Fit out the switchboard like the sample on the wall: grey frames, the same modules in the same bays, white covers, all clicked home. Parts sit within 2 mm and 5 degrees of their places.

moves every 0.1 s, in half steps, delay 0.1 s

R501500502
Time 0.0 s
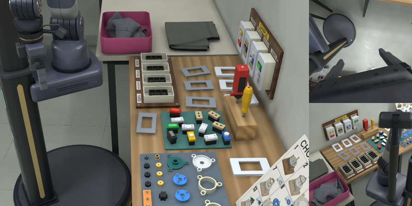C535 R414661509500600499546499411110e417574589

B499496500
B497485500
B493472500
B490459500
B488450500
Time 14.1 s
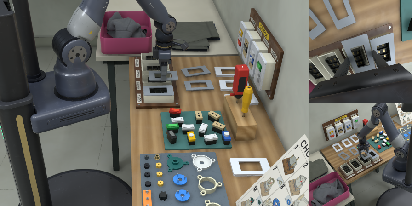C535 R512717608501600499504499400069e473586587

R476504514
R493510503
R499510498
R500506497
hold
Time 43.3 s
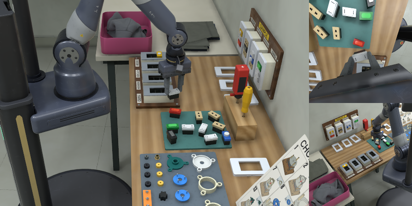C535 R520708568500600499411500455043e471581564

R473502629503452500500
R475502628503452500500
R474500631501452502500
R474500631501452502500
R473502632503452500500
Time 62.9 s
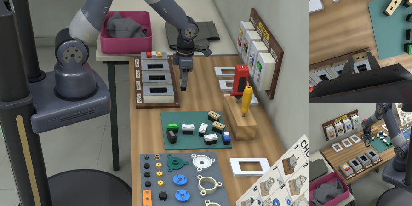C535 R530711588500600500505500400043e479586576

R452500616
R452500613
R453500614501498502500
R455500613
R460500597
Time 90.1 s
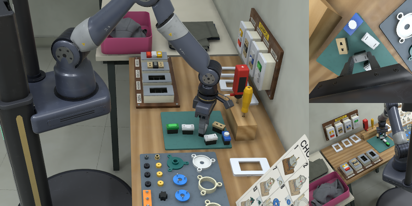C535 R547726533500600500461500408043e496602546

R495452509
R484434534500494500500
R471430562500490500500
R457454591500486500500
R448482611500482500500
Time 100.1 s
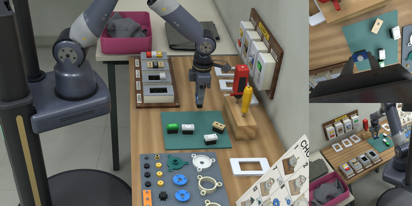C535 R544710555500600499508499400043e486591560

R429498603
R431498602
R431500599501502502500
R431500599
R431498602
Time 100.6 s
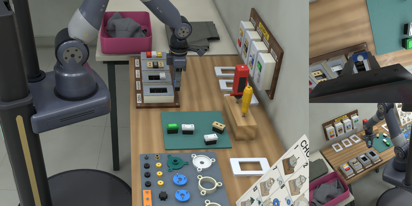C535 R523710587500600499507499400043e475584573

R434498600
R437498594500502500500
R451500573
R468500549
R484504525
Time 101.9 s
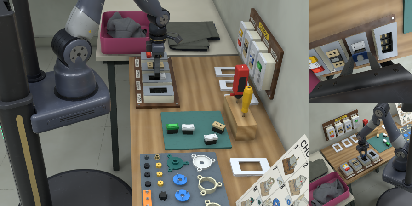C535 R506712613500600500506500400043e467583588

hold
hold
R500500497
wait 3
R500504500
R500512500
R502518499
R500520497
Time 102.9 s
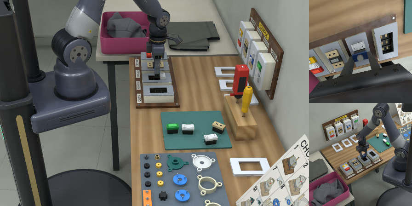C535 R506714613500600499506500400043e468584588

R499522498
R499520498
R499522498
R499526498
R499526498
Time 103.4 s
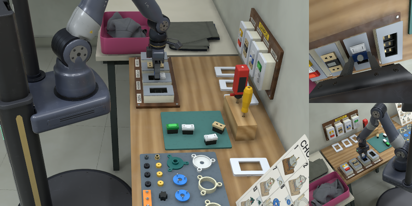C535 R506719613500600500506500400043e472586591

R499532498
hold
hold
R499510498
R500502497500500500510
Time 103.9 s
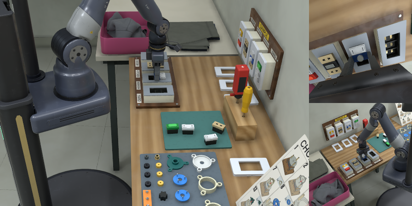C535 R506721613500600500506500400043e473588592

R500500497500500500508
hold
R500498500
R500494500
R500474500
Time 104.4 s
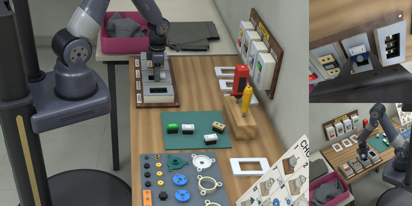C535 R506721613500600500506500400051e473588592

R500456497
R506458488502496499500
R517470473501490502503
R540484445501482502500
R560494418500474500500
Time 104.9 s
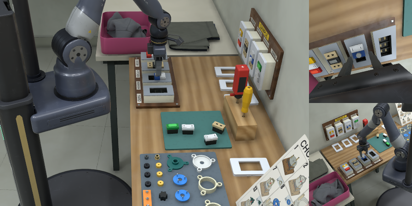C535 R508713610500600500509500400052e468583586

R570500402500468500500
R575502396500464500500
R578502393500464500500
R577500395499464498500
R577500397499464498500
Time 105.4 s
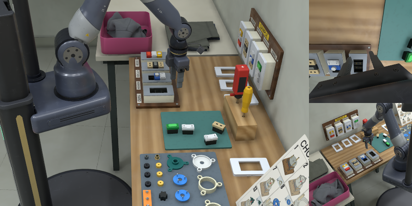C535 R527712584499600501538501408054e478586573

R578500393499464498500
R577500395499466498500
R578500393500464500500
R575502399500466500500
R572506401500466497500
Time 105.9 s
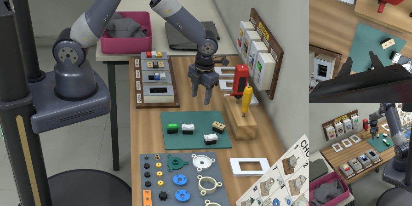C535 R548712555499600501567501426054e489593559

R557522421500474497500
R539538446499482498500
R521540472499490498500
R507532492
R500518500
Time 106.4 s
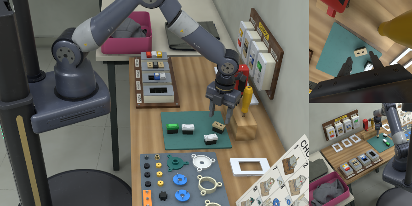C535 R562719536500600501581501442054e499605549

R498506501
R497502503
hold
hold
R499498498
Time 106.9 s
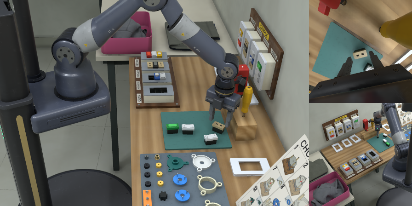C535 R562722536500600500581500442054e500606549

R499500498
R497512500
R497522503498498501500
R498520501
R498510501500500500479
hold
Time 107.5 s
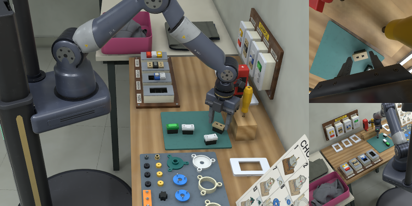C535 R562725536500600500582500442054e502609549

R497500500
hold
R497496503
R486476514500506500500
R471450534500512500500
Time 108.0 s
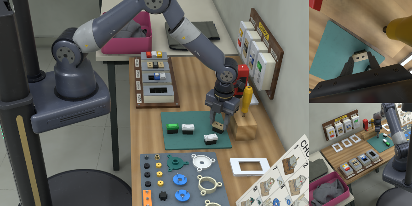C535 R561726536500600500582500442043e502609549

R449420561500520500500
R430406585500528500500
R418418596500532500500
R415440599501534502500
R417468598500534503500
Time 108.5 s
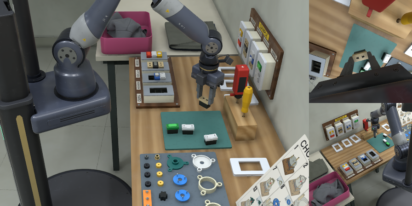C535 R547707555501600500567499426043e485590560

R415488602500536503500
R417498601500534500500
R415500599500534500500
R417500598501534502500
R417500601501534502500
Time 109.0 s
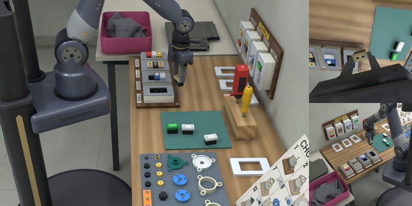C535 R524703582500600499540499408043e469581572

R417500601500534500500
R420500595500532500500
R433500577501526502500
R453504556503520500500
R475522530503512500500
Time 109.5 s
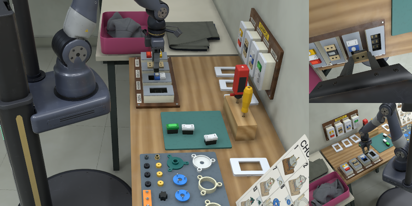C535 R503703608500600499511499401043e458578581

R492538512
R500540503
R500532500
R499518498
R499508498
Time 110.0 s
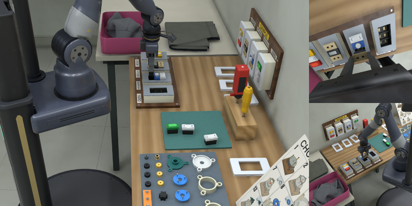C535 R500711612500600500506500400043e463581587

hold
hold
hold
R502504499
R502512499
R502518499
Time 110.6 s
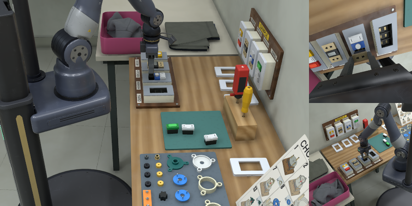C535 R499713612500600500506500400043e464581587

R500520500
R499522498
R499522498
R499522498
R499526498
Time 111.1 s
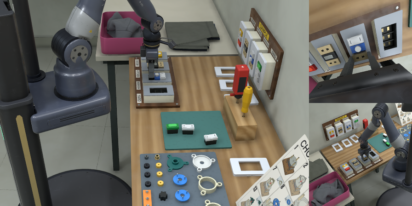C535 R500718612500600500506500400043e468584590

R500526497
R500532497
hold
R499520498
hold
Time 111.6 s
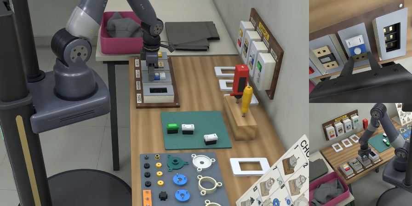C535 R500721612500600501506501400043e471586592

hold
R499510498
R499502498498500501510
R499500498498500501508
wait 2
R502494499
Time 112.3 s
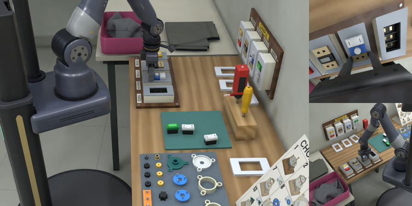C535 R500721612499600500506500400051e471586592

R502474499
R502454496
R502444480499500498500
R509444460499500498481
R518466427
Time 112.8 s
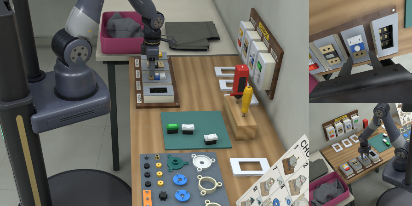C535 R500714612500600500506500400051e464581587

R525488397
R531498382501498502500
R531500380
R531502375
R532502374499498498500
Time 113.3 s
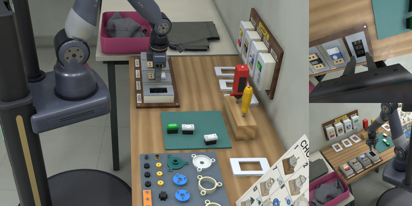C535 R507708584499600501507501400032e464578572

R533500376
R533502376
R532508377
R530516384499498498500
R523540404
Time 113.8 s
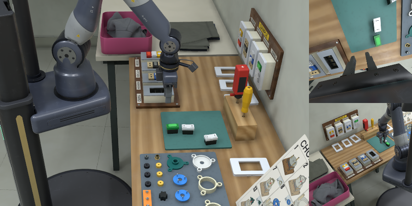C535 R515708553500600500508500400032e469580557

R519558434
R511554466
R502538490
R500520500
R500508500
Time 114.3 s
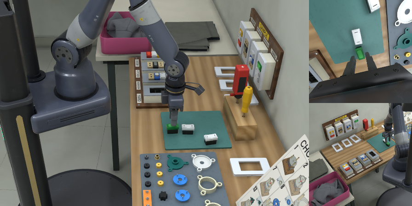C535 R520721534500600500509500400032e480588547

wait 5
R498500501
hold
hold
R498498501
hold
R500502500
R500514500
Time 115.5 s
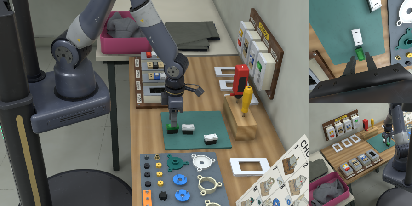C535 R520722535500600500509500400032e481589547

R500524500501498502500
R500520500
R500510500500500500480
R498504501
hold
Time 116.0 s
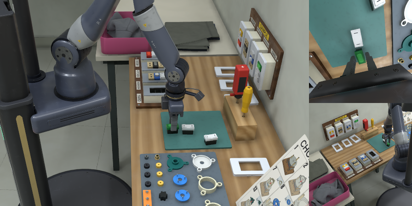C535 R520726534500600500509500400028e484592546

hold
R498496501500498500500
R497476515500486500500
R495450535500472500500
R492434563500450500500
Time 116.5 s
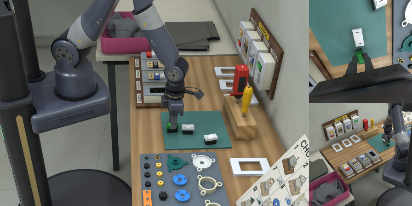C535 R520725535500600500511500401022e483590547

R488432587500430500500
R487456598502420499500
R486484601503416500500
R487498602501416502500
R487500602501416502500
